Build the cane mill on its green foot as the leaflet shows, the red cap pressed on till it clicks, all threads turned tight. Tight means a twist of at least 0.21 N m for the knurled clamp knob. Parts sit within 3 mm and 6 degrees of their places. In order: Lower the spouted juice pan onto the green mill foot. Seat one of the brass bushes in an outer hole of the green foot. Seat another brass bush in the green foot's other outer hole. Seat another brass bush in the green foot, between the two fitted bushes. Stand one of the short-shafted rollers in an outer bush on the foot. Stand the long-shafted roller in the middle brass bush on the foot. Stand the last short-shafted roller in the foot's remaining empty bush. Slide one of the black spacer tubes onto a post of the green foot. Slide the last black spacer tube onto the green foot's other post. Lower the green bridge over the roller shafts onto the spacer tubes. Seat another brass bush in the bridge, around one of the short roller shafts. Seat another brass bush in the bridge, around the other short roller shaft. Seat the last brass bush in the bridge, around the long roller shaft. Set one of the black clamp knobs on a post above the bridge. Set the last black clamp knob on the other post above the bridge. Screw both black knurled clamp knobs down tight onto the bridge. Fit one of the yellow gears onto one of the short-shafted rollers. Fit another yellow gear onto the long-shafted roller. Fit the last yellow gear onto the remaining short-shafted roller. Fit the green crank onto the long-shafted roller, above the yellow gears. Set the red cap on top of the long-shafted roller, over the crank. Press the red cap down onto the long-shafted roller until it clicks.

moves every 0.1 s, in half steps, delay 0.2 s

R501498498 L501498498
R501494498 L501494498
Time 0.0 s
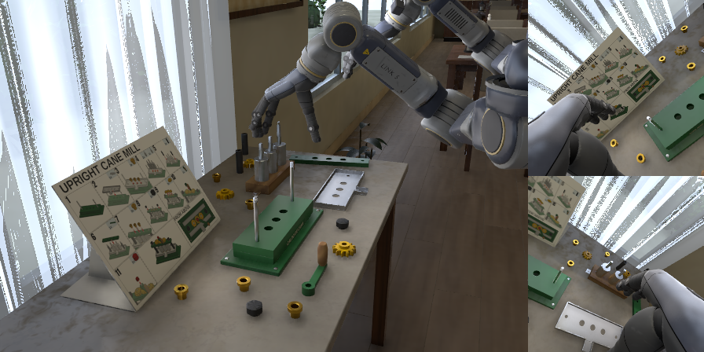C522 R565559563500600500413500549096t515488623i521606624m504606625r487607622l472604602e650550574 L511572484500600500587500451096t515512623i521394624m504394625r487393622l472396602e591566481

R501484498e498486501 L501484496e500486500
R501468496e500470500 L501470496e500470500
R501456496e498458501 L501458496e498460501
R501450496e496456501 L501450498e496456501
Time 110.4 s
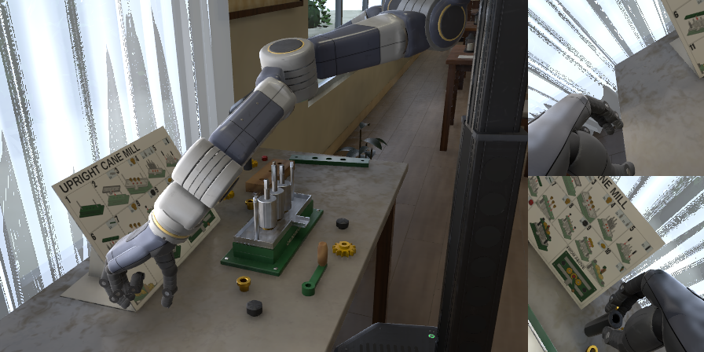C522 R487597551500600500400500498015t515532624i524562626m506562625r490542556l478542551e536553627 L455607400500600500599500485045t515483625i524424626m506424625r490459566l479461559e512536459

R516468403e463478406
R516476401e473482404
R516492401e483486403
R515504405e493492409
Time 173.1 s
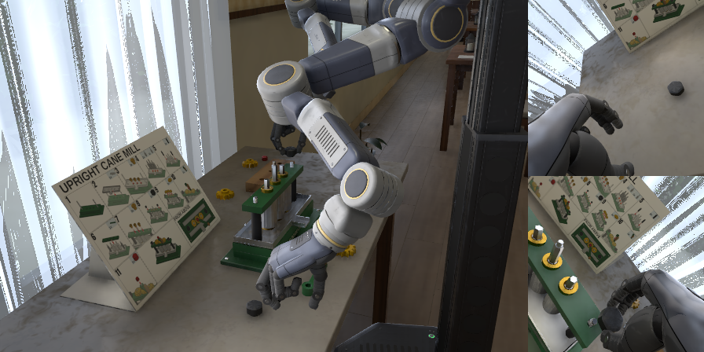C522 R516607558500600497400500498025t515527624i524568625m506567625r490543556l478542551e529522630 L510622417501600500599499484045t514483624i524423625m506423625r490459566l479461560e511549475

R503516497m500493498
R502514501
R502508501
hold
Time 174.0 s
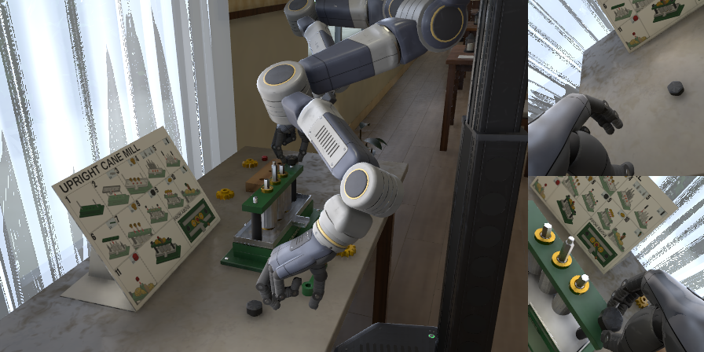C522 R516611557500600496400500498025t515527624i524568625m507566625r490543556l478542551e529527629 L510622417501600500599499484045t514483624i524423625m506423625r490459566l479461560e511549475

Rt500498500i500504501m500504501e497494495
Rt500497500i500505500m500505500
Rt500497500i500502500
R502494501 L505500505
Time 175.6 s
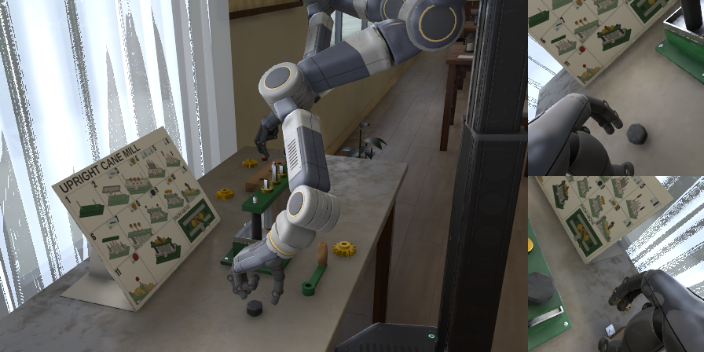C522 R505616582500600499402500478042t515518624i524575625m507575625r490540565l479539559e545517649 L493640447501600500590499457045t514483624i524423625m506423625r490459566l479461560e512554497

R492514519501496502500e505504505 L502500499500500500500
hold
R502498499
hold
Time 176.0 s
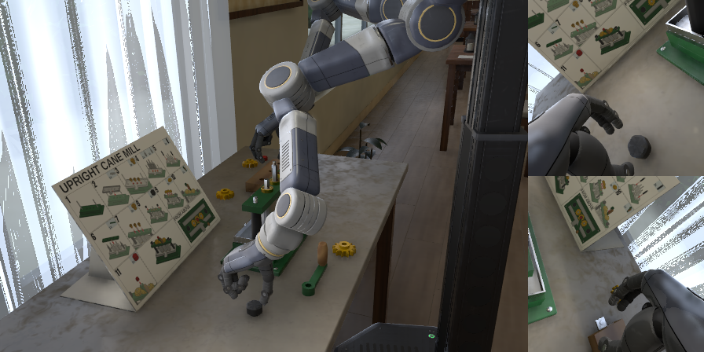C522 R501622591500600500404500472042t515518624i524575625m507575625r490541566l479539559e549519653 L490642449500600500589500455045t514483624i524423625m506423625r490459566l479461560e512554499

hold
hold
R501498498 L501500498
hold
hold
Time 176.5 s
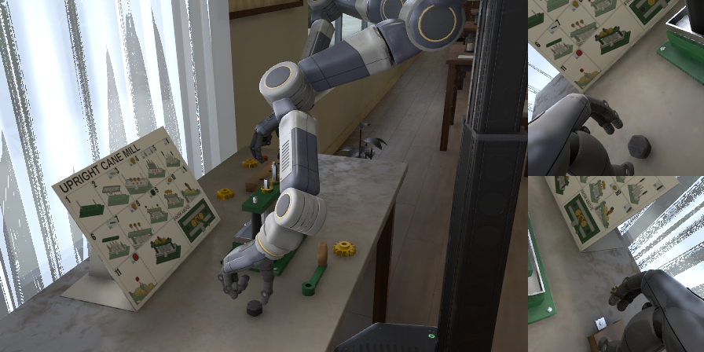C522 R501622591500600500404500472042t515518624i524575625m507575625r490541566l479539559e550519653 L490642449500600500589500455045t514483624i524423625m506423625r490459566l479461560e512554499

hold
L508512508
R502500499 L512524515500498500500
L510528514
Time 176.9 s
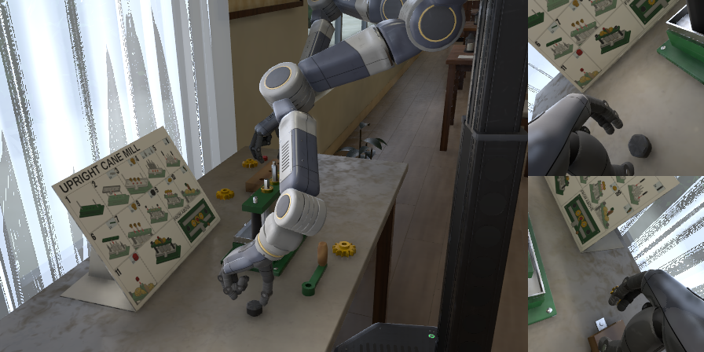C522 R501622590500600500404500472042t515518624i524575625m507575625r490541566l479539559e549519653 L490642449500600500589500455045t514483624i524423625m506423625r490459566l479461560e512554499

L507526511t501496500i500503500m500504500
L503524505t501488500i500511500m500512500
L502520501i500511500m500512500e502506491
L502510499t500489500i500511500m500512500
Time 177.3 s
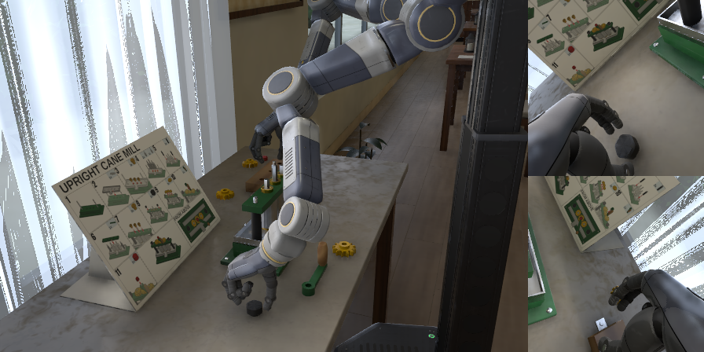C522 R501622590500600500404500472042t515518624i524575625m507575625r490541566l479539559e549519653 L491648451500600500590500456044t515483624i523424625m506424625r490459566l479461560e514557500

Lt500500499i500503500m500501499
L502502499t500493498i500501499m500502498r500500499l500500499
Lt501485496i499502499m500504497r500500497l500500497
Lt502482495i499505498m500507497l501500497
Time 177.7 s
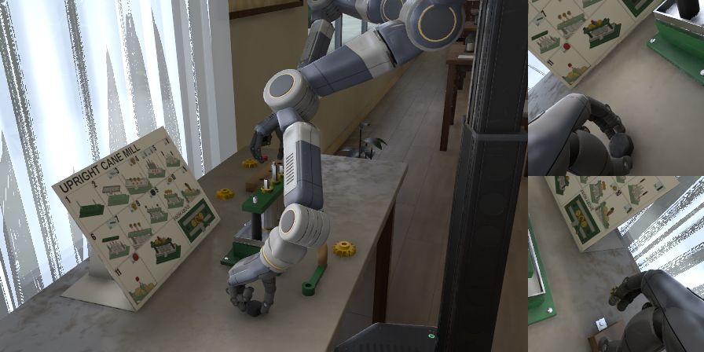C522 R501622590500600500404500472042t515518624i524575625m507575625r490541566l479539559e549519653 L492650451500600500590500456027t515476625i524434626m506434626r490459566l479461560e514557499

Lr500500497
L502496501t501484496i499508498m499509497r500500497l501499498
L502476506l501500498
R502498499 L500450515r500500497l500500498
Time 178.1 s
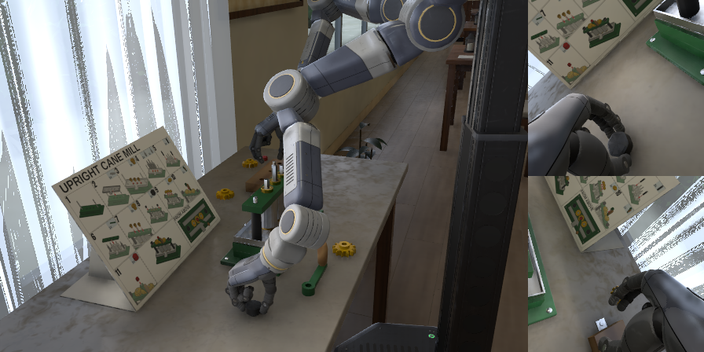C522 R501622590500600500404500472042t515518624i524575625m507575625r490541566l479539559e549519653 L491650451500600500590500456026t516473624i524432625m507432625r490459563l479461557e514558499

L501434535500496500500r500500497l500500498e490458550
L503428557500494500500e493446568
L502426570500494500500r500499497l500499498e500440579
L500426572e506436579
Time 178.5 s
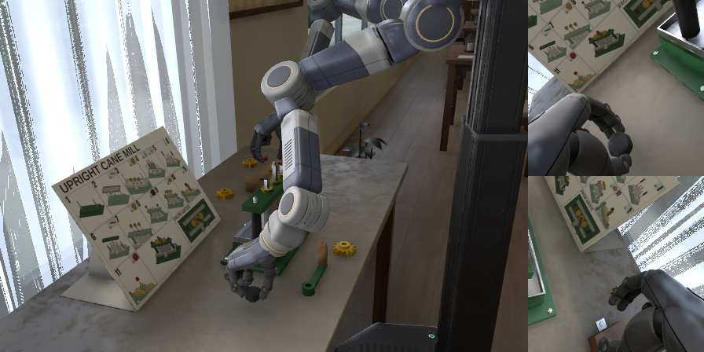C522 R501622590500600500404500472042t515518624i524575625m507575625r490541566l479539559e549519653 L491639457500600500591500458026t515474624i524433625m506433625r490460559l479460554e512549509

L502426570502496499500
L502428570502494499500r499499499l500499498
L502428570502494499500e530428577
L500430572500494500500e540424572
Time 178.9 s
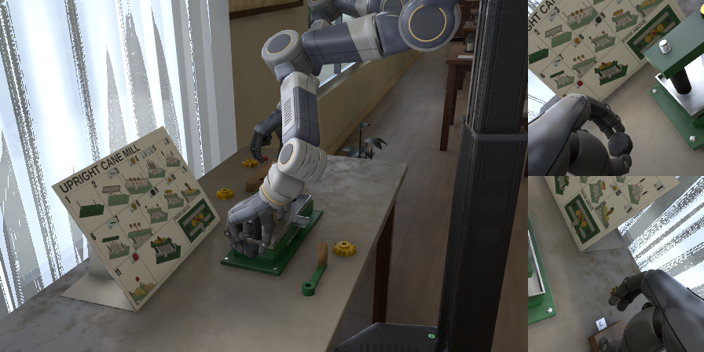C522 R501622590500600500404500472042t515518624i524575625m507575625r490541566l479539559e549519653 L491623473500600500592500461026t515474624i524433625m506433625r490459557l478459552e516535527

L501440574500494500500r500499499e550428572
L501450576500494500500e558434563
L503466565502494499500e552448550
L502480549e540462535
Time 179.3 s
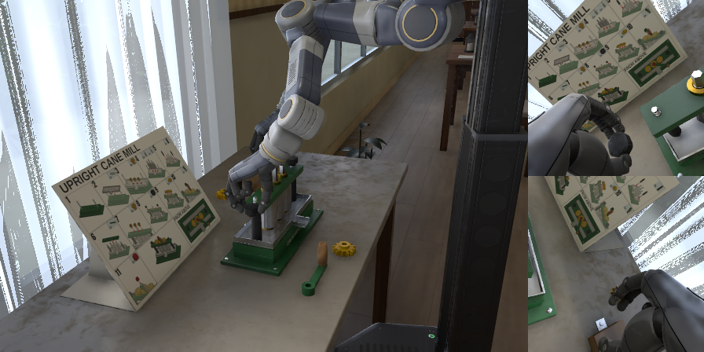C522 R501622590500600500404500472042t515518624i524575625m507575625r490541566l479539559e549519653 L491610487500600500594500465026t515474624i524433625m506433625r490458556l478458551e523523539

L500490525
L499496504500500500500
hold
hold
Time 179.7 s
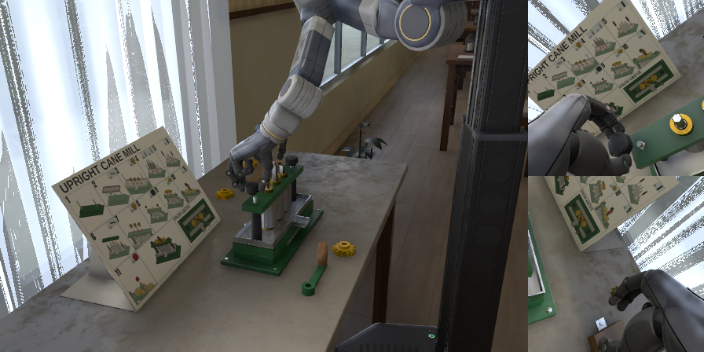C522 R501622590500600500404500472042t515518624i524575625m507575625r490541566l479539559e549519653 L491605498500600500595500468026t515474624i524433625m506433625r490457556l478458551e532514548

hold
hold
L506506509
L511512520
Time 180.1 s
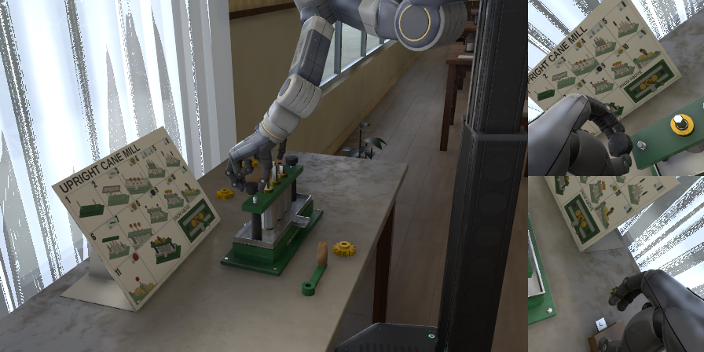C522 R501622590500600500404500472042t515518624i524575625m507575625r490541566l479539559e549519653 L491605498500600500595500468026t515474624i524433625m506433625r490457556l478458551e532514547

L511514518
L509516510502500499500
L505516503
L502516499
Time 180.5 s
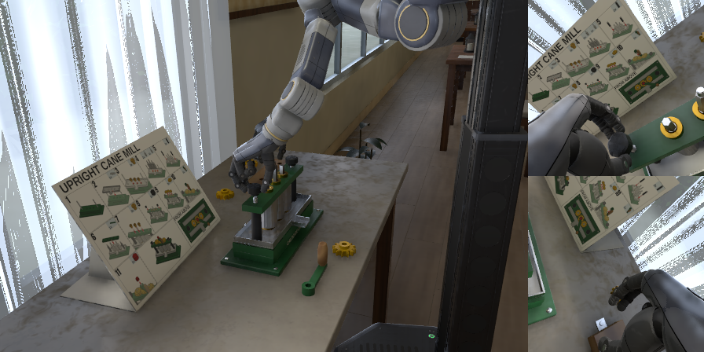C522 R501622590500600500404500472042t515518624i524575625m507575625r490541566l479539559e549519653 L493608502500600500595500468026t515474624i524433625m506433625r490457556l478458551e535515550

L502510499500500500500
hold
hold
L501502498t500488497i499506499m500506499
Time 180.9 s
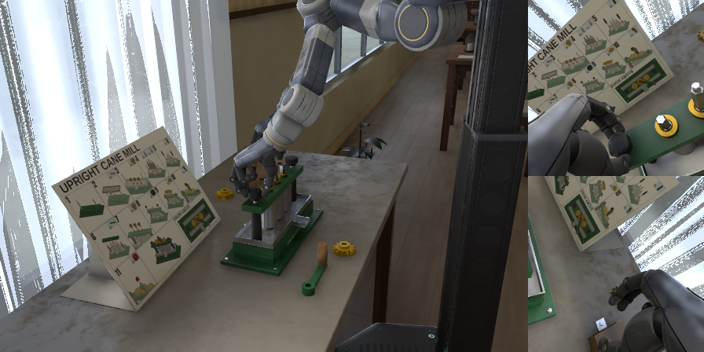C522 R501622590500600500404500472042t515518624i524575625m507575625r490541566l479539559e549519653 L493611502500600501595500468026t515474624i524433625m506433625r490457556l478458551e535518550

L501506498t500496499i500502499m500502499
Lt500501500i500499500m500499500
Lt500502500i500498500m500498500
Lt500503500i500497500m500497500
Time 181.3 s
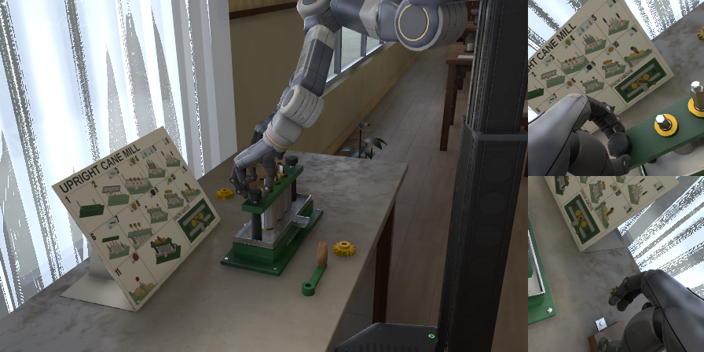C522 R501622590500600500404500472042t515518624i524575625m507575625r490541566l479539559e549519653 L493611502500600501595500468028t515475624i524432625m506432625r490457556l478458551e535518550

Lt500503500i500497500m500497500
hold
Lm500498500r500502503l500501501
L501500498t500501500i500499500r500502506l501502505
Lr500501504l500502504
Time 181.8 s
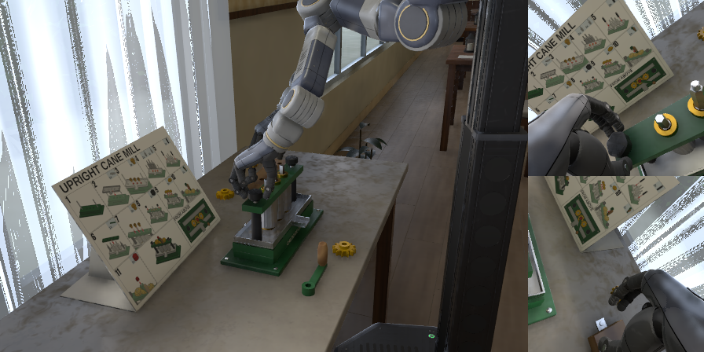C522 R501622590500600500404500472042t515518624i524575625m507575625r490541566l479539559e549519653 L493611502500600501595500468034t515478624i524429625m506429625r490457556l478458551e535519550

Lr500499505l501501506
Li500499500r500500505
Lr500501505l501500504
hold
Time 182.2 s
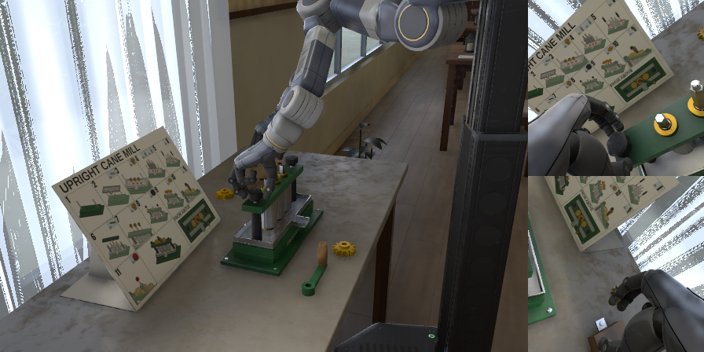C522 R501622590500600500404500472042t515518624i524575625m507575625r490541566l479539559e549519653 L493612502500600501595500468036t515478624i524428625m506427625r490459562l478461556e535519550

Re505510505
Re522532515
Re534548520
Re539550521
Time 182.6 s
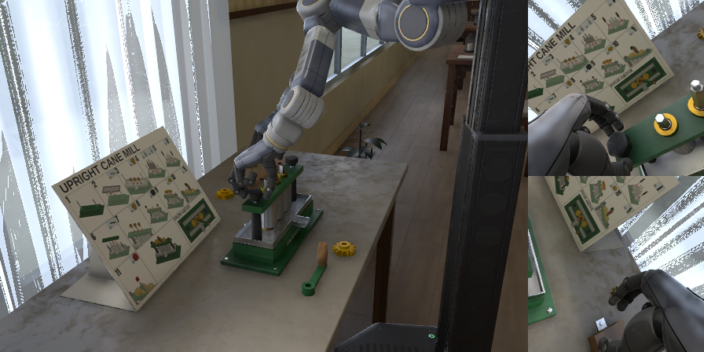C522 R501622590500600500404500472042t515518624i524575625m507575625r490541566l479539559e552522654 L493612502500600501595500468036t515478624i524427625m506427625r490460566l479461559e535519550

Re542552520
Re545560515
Re542556510
Re526536504
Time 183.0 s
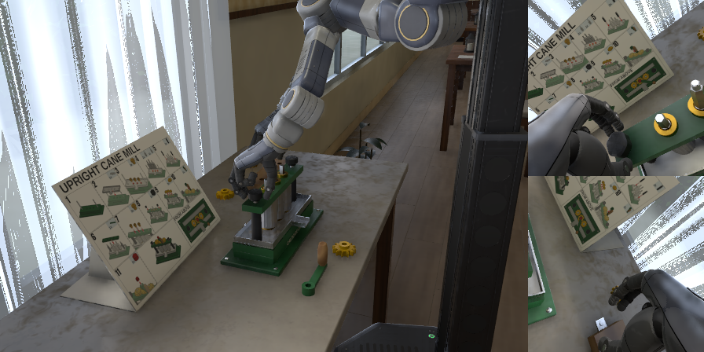C522 R501622590500600500404500472042t515518624i524575625m507575625r490541566l479539559e559531658 L493612502500600501595500468036t515478624i524427625m506427625r490460566l479461559e535519550

hold
hold
R510482477500510500500 L501474498e499476496
R520464451500520500500 L501448498t500503500i500498500m500497500e503454497
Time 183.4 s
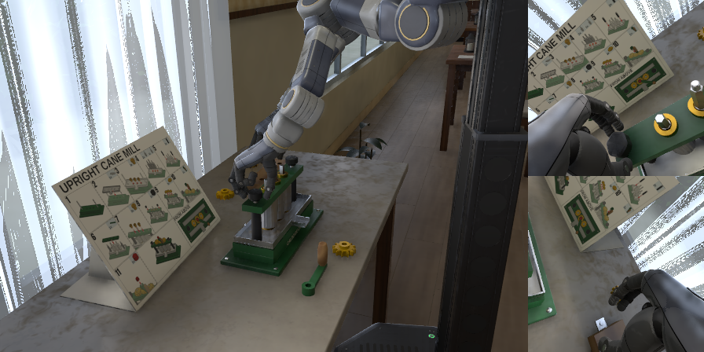C522 R501622590500600500404500472042t515518624i524575625m507575625r490541566l479539559e565539659 L493612502500600501595500468036t515478624i524427625m506427625r490460566l479461559e535519550

R528452433500528500500 L501450498500506500500
R532444424502534499500 L503468497500514500500
R533440419502536499500e434550439 L501484496500524500500
R533446419500536500500e426546424 L499494496500532500500
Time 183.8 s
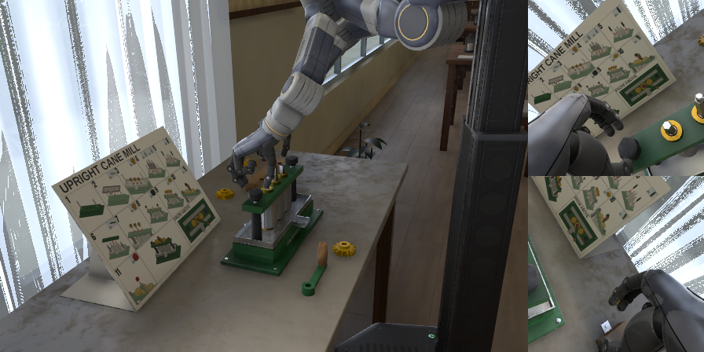C522 R506614580500600499401500488042t515518624i524575625m507575625r490541566l479539559e560548653 L493603502500600500593500464041t515481624i524425625m506425625r490460566l479461559e535512549

R530476426500534500500e434550412 L499502498500536500500
R530506432502530499500 L502502499500538500500
R527526445502524499500 L502502499500538500500e474518478
R520530460502518499500 L503504497500536500500
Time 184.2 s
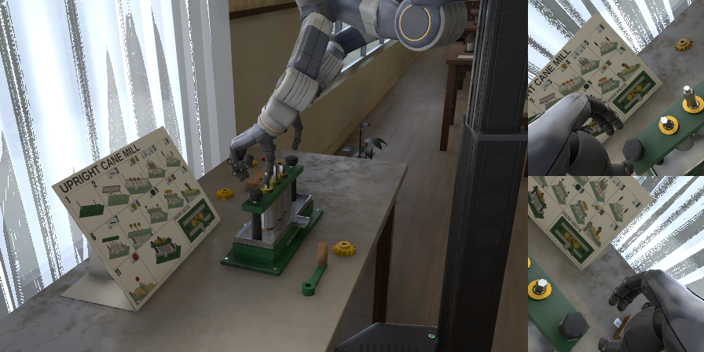C522 R511606565500600499401500512042t515518624i524575625m507575625r490541566l479539559e549556640 L493602502500600500584500446041t515481624i524425625m506425625r490460566l479461559e532514547

R511520479501510502500 L502506499502536499500
L502506499500536500500
R501500502500500500500 L500508500500536500500
L502510501500536500500e486522485
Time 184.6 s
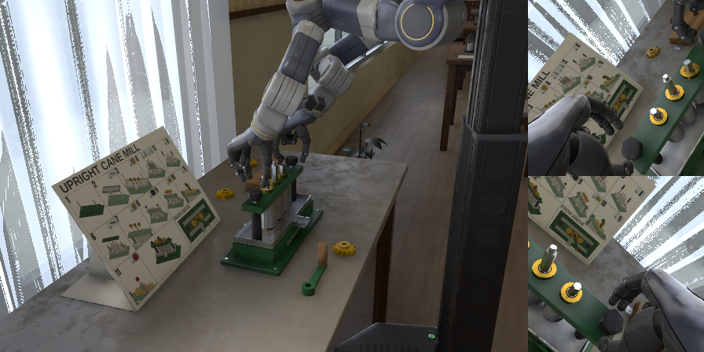C522 R515611556499600500403500526042t515518624i524575625m507575625r490541566l479539559e545564627 L493603501501600500563500422041t515481624i524425625m506425625r490460566l479461559e526521543

L502512499500536500500e485522483
L502514499501538502500e485522481
L502514499501538502500
L500512500500536500500
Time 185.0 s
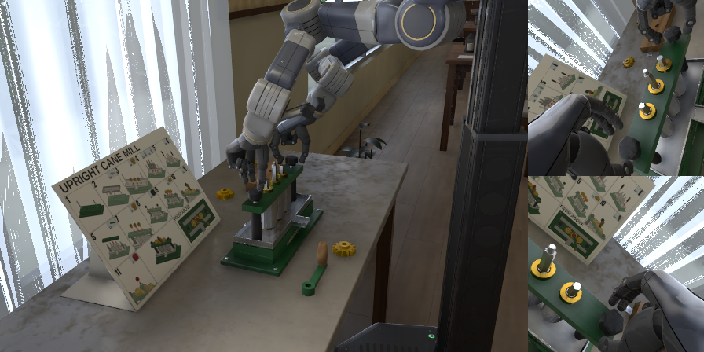C522 R515611556500600500403500525042t515518624i524575625m507575625r490541566l479539559e545564627 L493605502501600500542499409041t515481624i524425625m506425625r490460566l479461559e524524540

L502512499500536500500
L502514499500536500500
L502514499500536500500
L502512499500534500500e495518489
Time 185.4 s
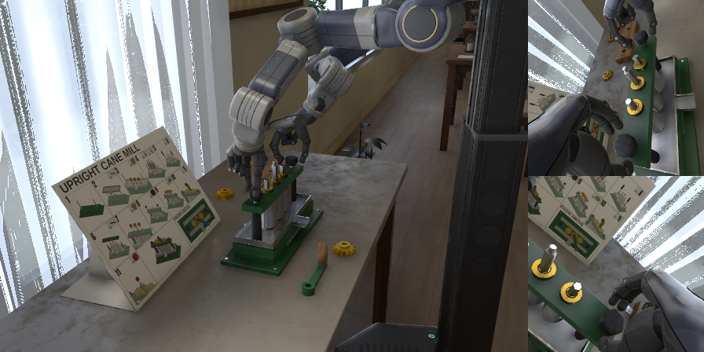C522 R515611556500600500403500525042t515518624i524575625m507575625r490541566l479539559e544565627 L492609502500600500512500401041t515481624i524425625m506425625r490460566l479461559e522532537

L502506499500520500500
L502502499
hold
hold
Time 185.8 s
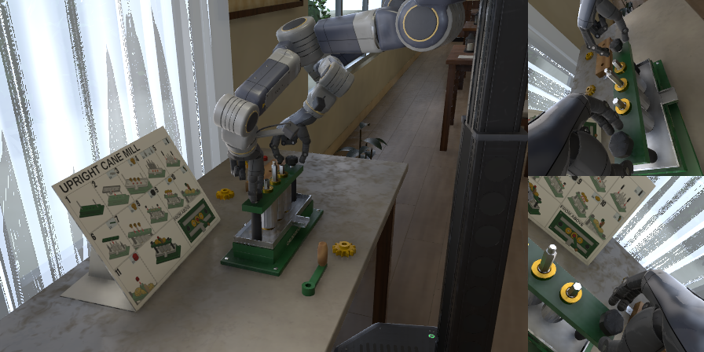C522 R515611556500600500403500525042t515518624i524575625m507575625r490541566l479539559e544564627 L492611502500600500492500400041t515481624i524425625m506425625r490460566l479461559e522534536

hold
hold
L500498500
hold
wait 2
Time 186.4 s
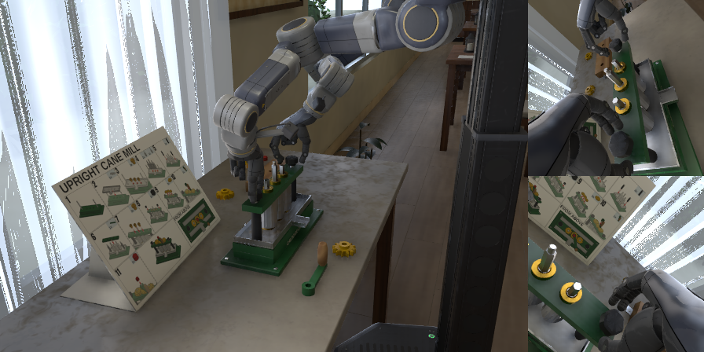C522 R515611556500600500403500525042t515518624i524575625m507575625r490541566l479539559e544564627 L492611502500600500492500400041t515481624i524425625m506425625r490460566l479461559e522534536

R502498499500462500500t500502500i500499500m500499500 L502500501501462502500t500497500m500501500
R501498498500422500500t501512499i499494500m500495499r500500499l500500499e508432577 L502500501501424502500t501488499i499505500m500505499r500500499l500500499e506466515
R504498501500402500500t500503500i500499500m500499500r500500501l500500501 L502498501500404500500t500497500i500501500m500501500r500500501l500500501
R505500503500394500500t501511498i499494499m500494499r500500498l500501498e510384584 L502498501500396500500t501489498i500506499m500505499r500500498l500500499e525450531
R503500503500396500500t501517496i499492498m499492498r500500497l501500497 L502498501500398500500t502482495i499508498m500508498r500500497l500500497
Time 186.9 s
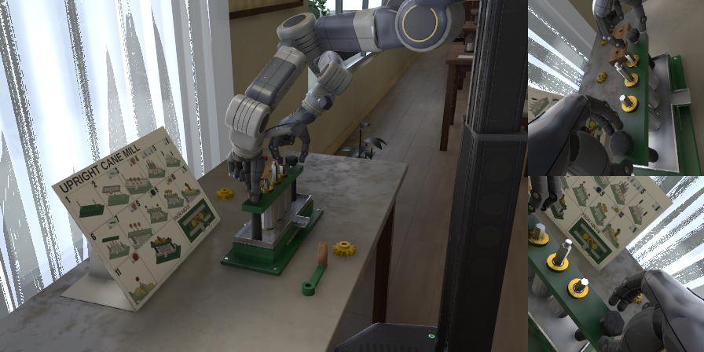C522 R515611556500600500400500498038t515521624i524574625m507574625r490541566l479539559e545558635 L492611502500600500520500402037t515478624i524426625m506426625r490460566l479461559e522531537

R502500501498402501500t502526492i499487497m499487496l501500497e474350521 L502498499500404500500t503473491i499513497m500513496r500500497l501500497e539444537
R498496501498422501500r500500497l501501498 L502498501501422502500r500500497
R498496501498448501500t499525491i499489497m500488496r500500497l501501498 L501498504501448502500t508474491i499513497m500509497r500500497l501499498
R499496498498496499500t496524492i499487497l500500498 L501498504500496500500t511475492m500510497l500500498e505492505
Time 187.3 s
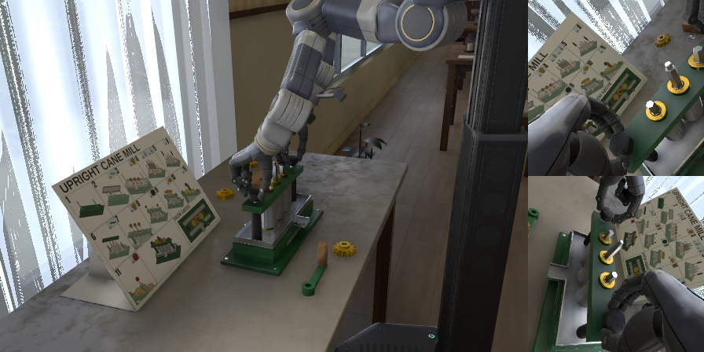C522 R516611556500600501435501424024t520528623i523567624m505568624r490540563l479539556e541523646 L493611501500600500586500449024t509472622i524432624m506433623r490460563l479461556e530518546

R501498498498548501500r500500497l500500498e534594526 L499498502500550500500t514475492r500500497l500500498e472524480
R501498498500582500500t493525491l500500498 L499498502500586500500i497511497r500499497l500500498
R498496499501598502500r500501497l500501498 L501498504500600500500e464554464
R494496502501606502500 L503500505502606499500i497513496r500499498l500499498
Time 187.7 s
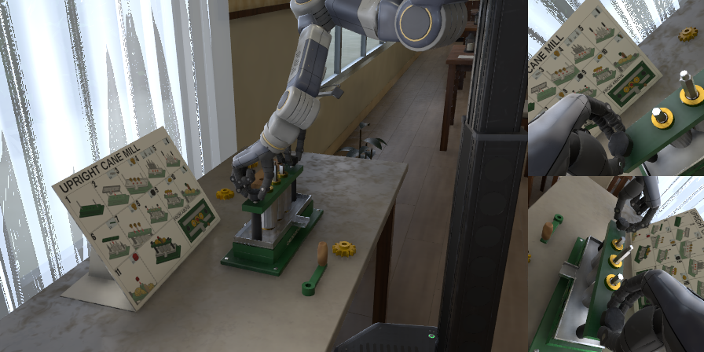C522 R516611556500600500433500426024t520528624i524566625m505567624r490540560l479540554e543528647 L493611501500600500585500447023t509472623i525433624m506434623r490460560l479460554e529519545

R495496503501610502500e493616417 L505500505502610499500e477552467
R497496505501596502500t501514496i499496499m500493498 L507500504501596498500t502486496i499507498m500503498
R498498507502566501500t501500500i500501500m500499500r500499501l500500501 L507500504501566498500t499500500i501500500m500499500r500500501l500501501
R500496506502516501500t501499500i500502500m500502500e494508485 L509500504500518500500t498502500i501499500m500498500
